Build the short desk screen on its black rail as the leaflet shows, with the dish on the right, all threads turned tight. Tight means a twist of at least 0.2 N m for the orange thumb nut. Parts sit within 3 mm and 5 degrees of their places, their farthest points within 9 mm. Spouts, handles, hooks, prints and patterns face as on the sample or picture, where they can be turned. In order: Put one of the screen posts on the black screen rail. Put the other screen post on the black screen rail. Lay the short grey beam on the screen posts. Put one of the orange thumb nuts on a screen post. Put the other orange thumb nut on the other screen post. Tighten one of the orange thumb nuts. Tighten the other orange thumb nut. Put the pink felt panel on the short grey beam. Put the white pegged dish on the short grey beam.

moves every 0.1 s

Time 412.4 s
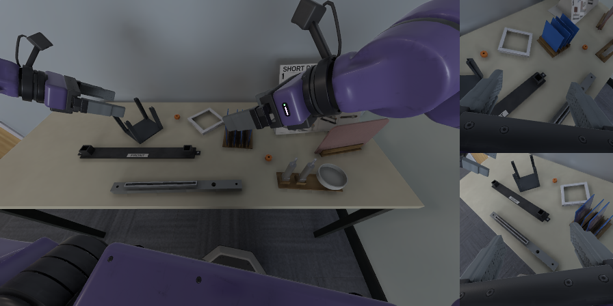C552 R510549317438561550566506575094e618531252 L426565348563563546562495422094e371582260

hold
R500498500 L500498500
R500493500e500493500 L500493500e500493500
R500486500e500486500 L500486500e500486500
R500477500e500478500 L500477500e500478500
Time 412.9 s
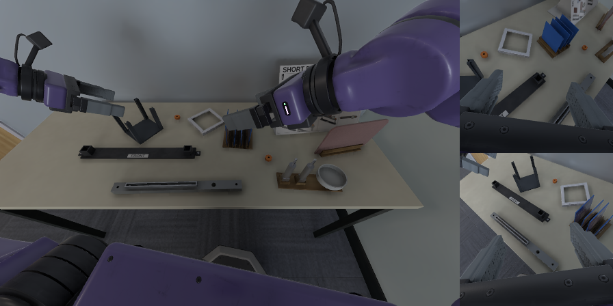C552 R510549317438561550566506575094e618530252 L426565348563563546562495422094e371582260

R500470500e499473500 L500470499e500472501
R500466500e499471500 L500466499e500469502
R500467500e499471500 L500467500e500469502
R500471499e500472500 L500471500e500471501
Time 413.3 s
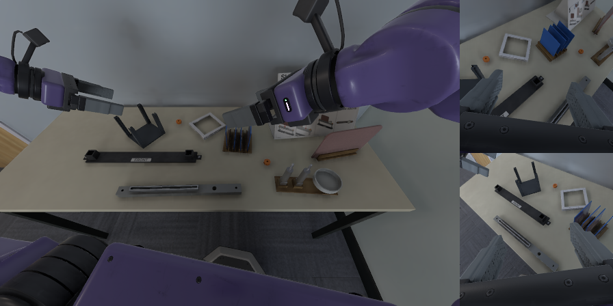C552 R510547317438561550566506575094e617530252 L426563348563563546562495422094e371581260

R500473499e500472500 L500472500e500472500
R500473500e500472500 L500473500e500472500
R500471500e500472500 L501472500e500472500
R500473500e500472500 L501473500e500473500
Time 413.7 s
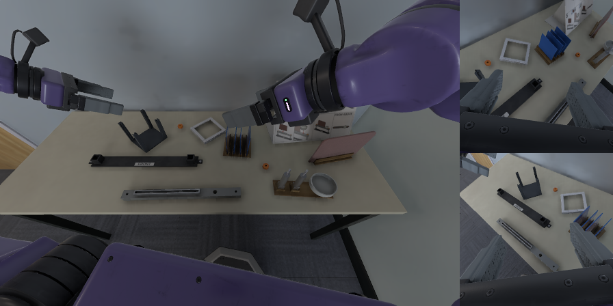C552 R510547317438561550566506575094e617530252 L426563348563563546562495422094e371581260

R500471500e500472500 L500472500e500472500
R501473500e500472500 L500472500e500472500
R501472500e501472500 L500472500e500472500
R500472500e501471500 L500471500e500471500
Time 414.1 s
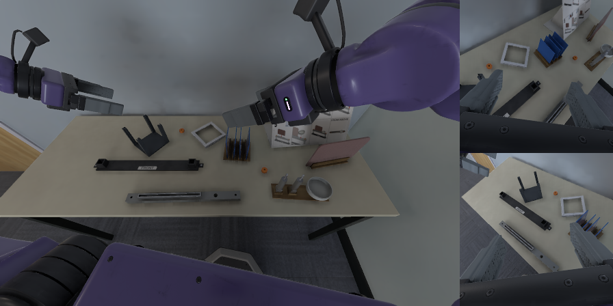C552 R510547317438561550566506575094e617530252 L426563348563563546562495422094e371581261

R500472500e500471500 L500472500e500471499
R500475500e501472500 L500475500e500473498
R500481499e501476500 L500481500e500478497
hold
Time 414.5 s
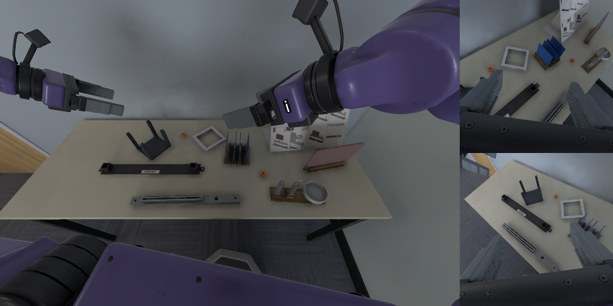C552 R510548317438561550566506575094e618530252 L426564348563563546562495422094e371582260

hold
hold
R500498501
hold
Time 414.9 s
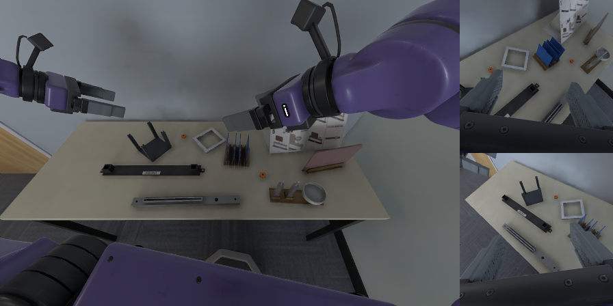C552 R510549317438561550566506575094e618531252 L426565348563563546562495422094e371582260

hold
hold
R510506500499503500500 L510505498500500501460
R521514501497507499500 L522512497499501502460
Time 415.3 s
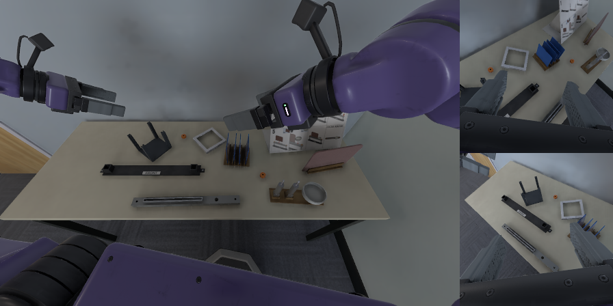C552 R512550317439561550567506574094e618531252 L427566348562563546562496422067e372582260

R537524502494513498500 L538521494498501503462
R550532503492517498500 L551528492497501504500
R559537503491521497500 L559533491497502505500
R563540503490522497500 L563535490496502505500
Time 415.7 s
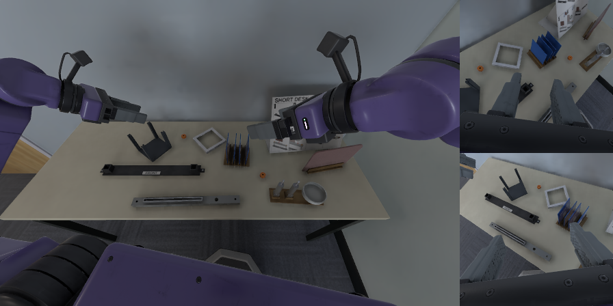C552 R526559318450566555579510560094e623535245 L442574346560567543561496421045e371582261

R564542503490523497500 L565536490496502506500
R564542503489523497500 L565537490496502506500
R564543503489524497500 L565538490496502506500
R565543502489524496500 L565538489496502505500
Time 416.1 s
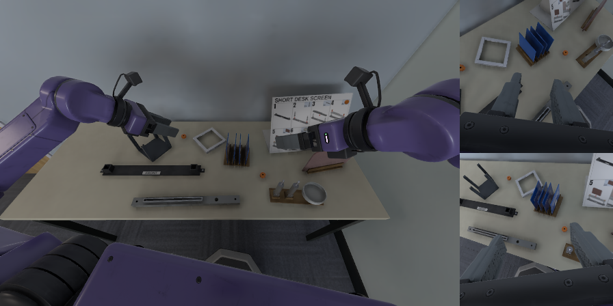C552 R546572319465574558591513538094e630544237 L462586342556573539560497420045e372575267

R565543502489524496500 L566537489496502506500
R565542502489523496500 L566536488496503506500
R565543501489523497500 L566535487496503507500
R566543501489523497500 L566536486496503508500
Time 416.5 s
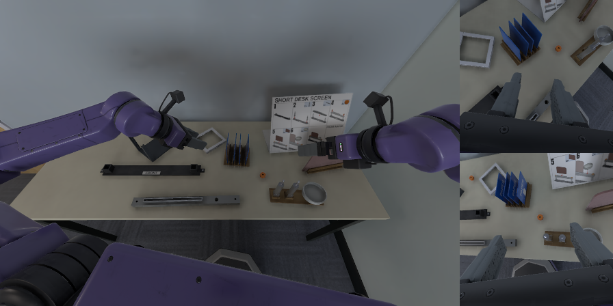C552 R566585319481581555598513514094e634553231 L482597339552579534558497419045e377561280

R566543501489524496500 L566535486495503508500
R566543501489524496500 L566535486495503508500
R566542500489524496500 L566535485496503508500e566467558
R565542500489524496500 L566535485496502507500
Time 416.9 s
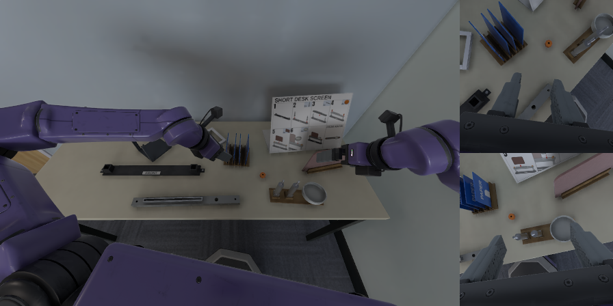C552 R585598319497587549599511488094e636562226 L501608334545585529556499417045e394546297

R565542499489524496500 L566536484497502506500
R565542499490523496500 L566536485497502505500
R563541499490522497500 L566536485497502505500
R558538499491521497500 L566536485497502505500
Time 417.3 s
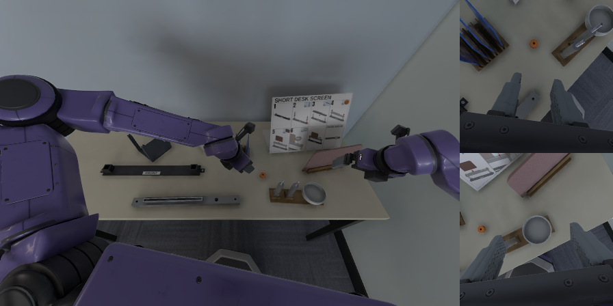C552 R605611319510592538593505464094e636568223 L521619329539589525554499416045e417543312

R548531499492517497500 L566536484497502505500
R536523499494513497500 L566536484498502505500
R522513499496508498500 L563534485498502505500
L559532486498502504500
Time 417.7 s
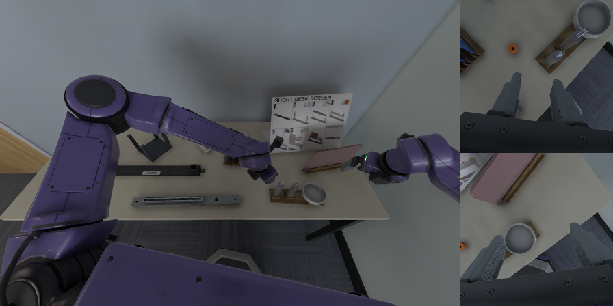C552 R616618319517594530587500451094e636569223 L540631325534592521553500415045e442546318

L549526488498501503500
L537519491499501502500
L523511495
R499500500
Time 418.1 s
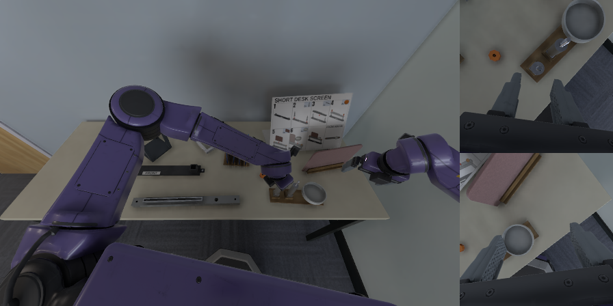C552 R616618319517594530587500450094e636568224 L552637322532593520552500414045e457551318

hold
hold
hold
hold
L503509502
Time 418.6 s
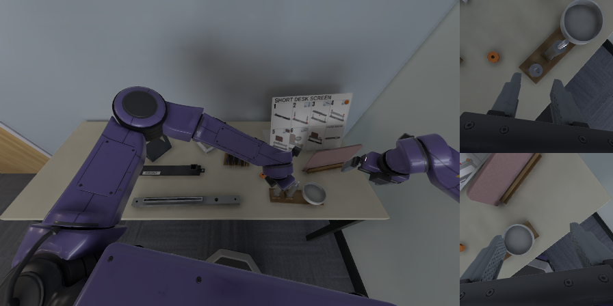C552 R616618319517594530587500450094e636568224 L552637322532593520552500414045e458552318

L506519504
L510532507
L513540509
L513541509
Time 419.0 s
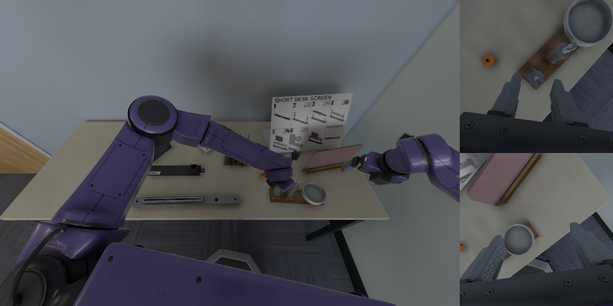C552 R616618319517594530587500450094e636568224 L556646324532593520552500414045e462557319

L512536508
L509529506
L507521504
L504514503
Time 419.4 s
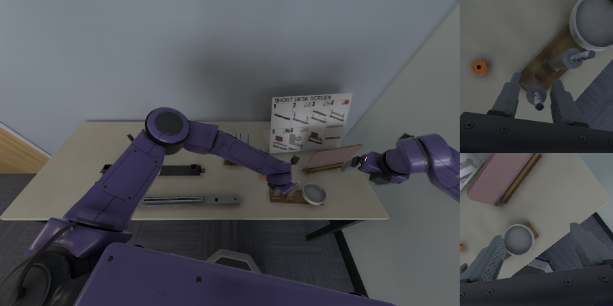C552 R616618319517594530587500450094e636568224 L559655326532593520552500414045e467564319

hold
hold
L500500500500500500470
hold
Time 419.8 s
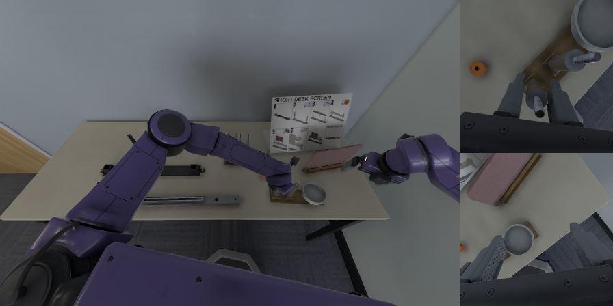C552 R616618319517594530587500450094e636568224 L559657326532593520552500414024e467566318

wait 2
L500498500
L500488500
L500477500
L500471500
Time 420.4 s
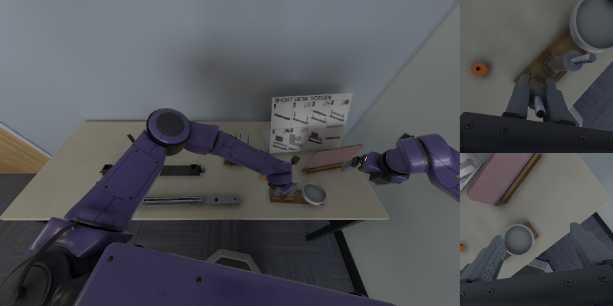C552 R616618319517594530587500450094e636568224 L559654326532593520552500414024e467564318

L500472499
L500479500
hold
L499494500
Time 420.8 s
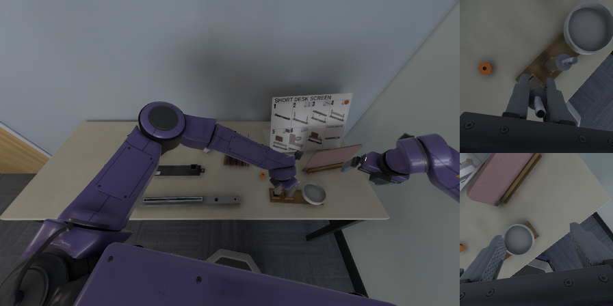C552 R616618319517594530587500450094e636568224 L559647326532593520552500414024e465560318

hold
hold
hold
L488499502500498500500
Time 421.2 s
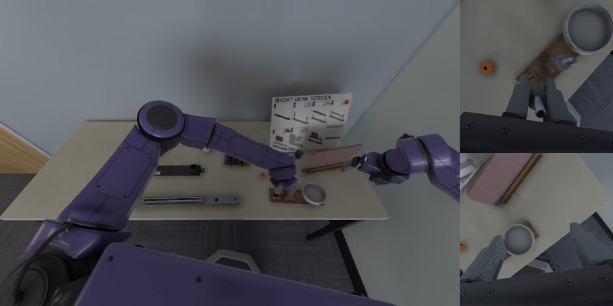C552 R616618319517594530587500450094e636568224 L559646326532593520552500414024e465560318

L475499505500495500500e481490503
L456499508500491500500e466485505
L441498510499488500500e455483505
L430498512499486500500
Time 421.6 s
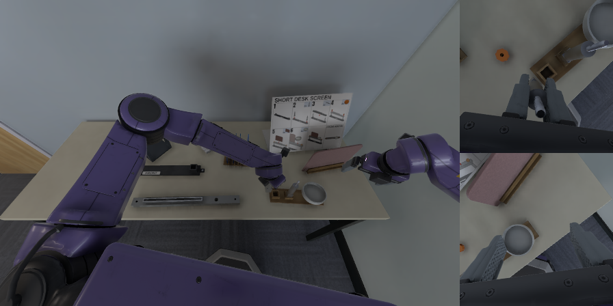C552 R616618319517594530587500450094e636568224 L546646328531593522559500419024e457556320

L425498512499485500500
L423498512500484500500
L423498512500484500500
L423498512500484501500
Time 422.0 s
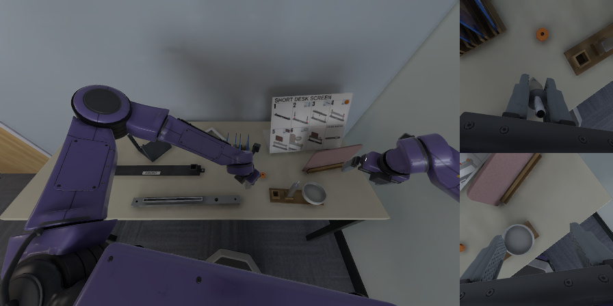C552 R616618319517594530587500450094e636568224 L523645333527592527572500430024e438552320

L422498513500484501500
L422498513500484501500
L422498513500484500500
L422498512500483500500
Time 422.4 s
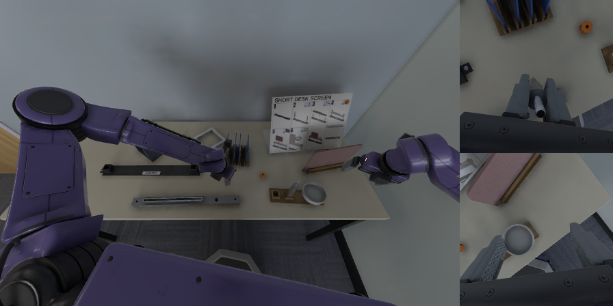C552 R616618319517594530587500450094e636568224 L499645337522592531582500443024e418550315

L422498512500483500500
L422497512500483501500
L422497513499482501500
L422497513499482501500
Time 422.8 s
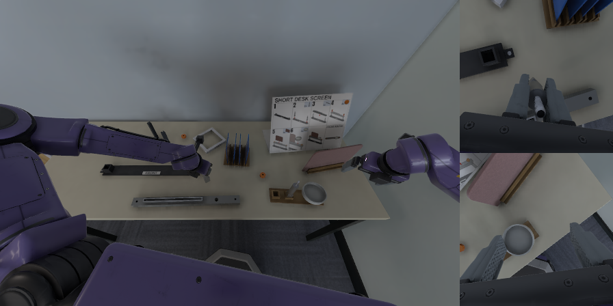C552 R616618319517594530587500450094e636568224 L475644341516592535591500459024e399551304

L422498513500482501500
L421498512500482501500
L421498512500481501500
L421498512500481500500
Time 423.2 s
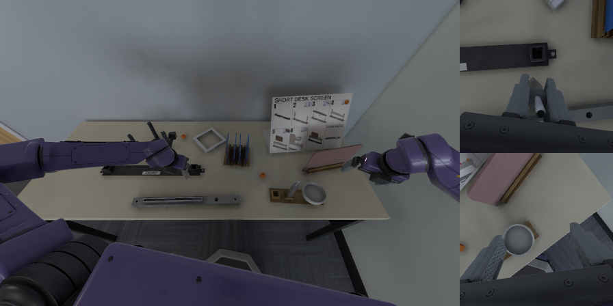C552 R616618319517594530587500450094e636568224 L451643346509592537597500477024e382557288

L422498512500481500500
L424498512500482500500
L424499512499482500500
L424500511499482500500
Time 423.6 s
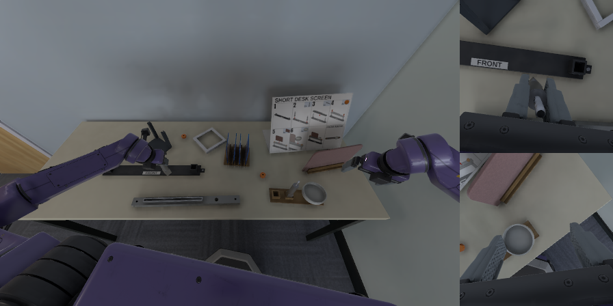C552 R616618319517594530587500450094e636568224 L428642351502592538600499496024e373580268

L421500511499481501500
L420500510499481501500
L419499510499482501500
L419498510499482501500
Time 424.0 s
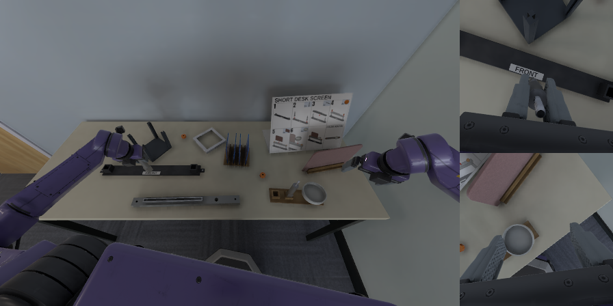C552 R616618319517594530587500450094e636568224 L404642354495593537599499515024e373592257

L419498511499482501500
L419497511500482501500
L420497512500482501500
L420497511500483501500
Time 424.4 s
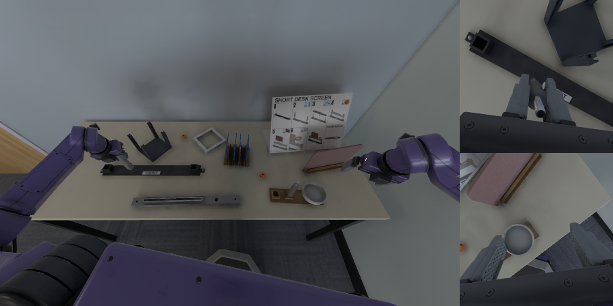C552 R616618319517594530587500450094e636568224 L380641358488593535594499533024e373593256

L420497511500483501500
L421497511500483501500
L424497511500483501500e499487519
L436502509500486501500e499487519
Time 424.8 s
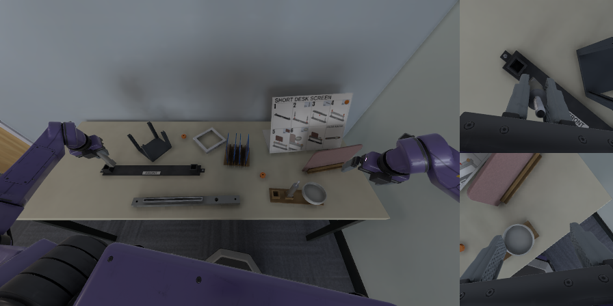C552 R616618319517594530587500450094e636568224 L357641362482593533587499549024e373590259

L451507507500489501500e499485516
L468513504e499486510
L481515502500496501500e499488508
L491512501e500494504
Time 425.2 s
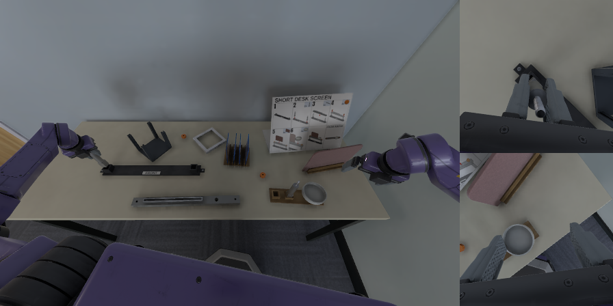C552 R616618319517594530587500450094e636568224 L347645363479593531583500556024e373586264

L496507500e500497502
Le500499500
hold
hold
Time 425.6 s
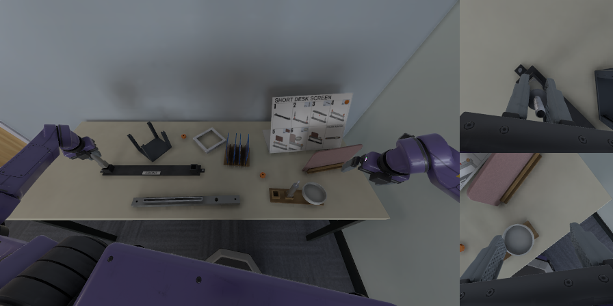C552 R616618319517594530587500450094e636568224 L346646363479593531583500556024e373585264

hold
L500500500
L500502500501499499500
L500504499
L500506499
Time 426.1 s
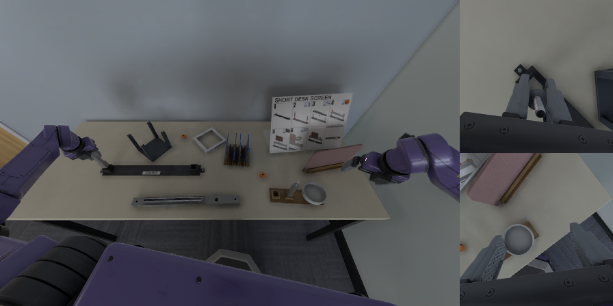C552 R616618319517594530587500450094e636568224 L346647363479593531582499557024e373586264

L500507499501499500500
L500507499
L500507499
L500507500
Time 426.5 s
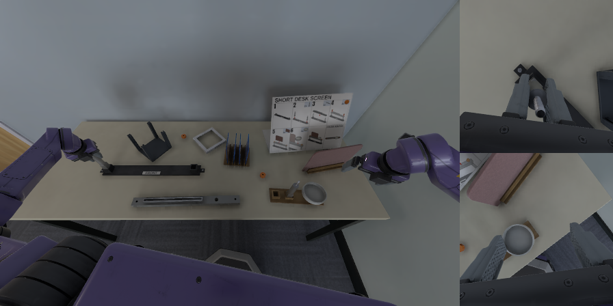C552 R616618319517594530587500450094e636568224 L346649363479592532582499558024e373587264

L500507500
L500508500e500496502
L500508500e499492504
L500507500
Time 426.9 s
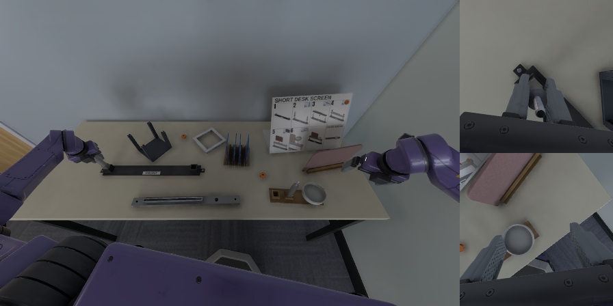C552 R616618319517594530587500450094e636568224 L346652363479592532582499558024e373586264

L500507500
L500507500
L500507500
L500507500
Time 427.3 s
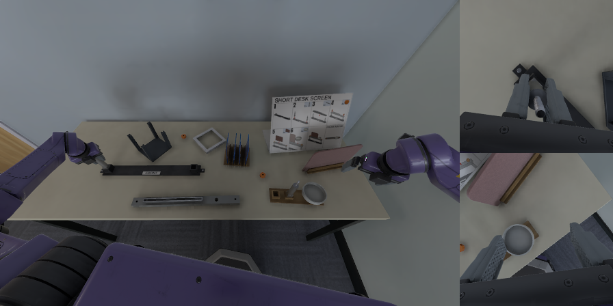C552 R616618319517594530587500450094e636568224 L346655363479592532582499558024e373585265

L500507500
L500506500
hold
hold
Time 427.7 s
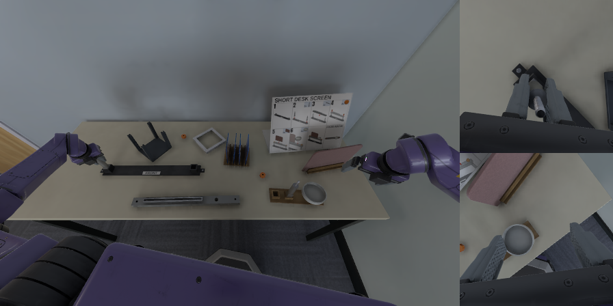C552 R616618319517594530587500450094e636568224 L346656363479592532582499558024e372584266

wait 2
L500501500500500499515
L500500500
hold
L500499500500500500500
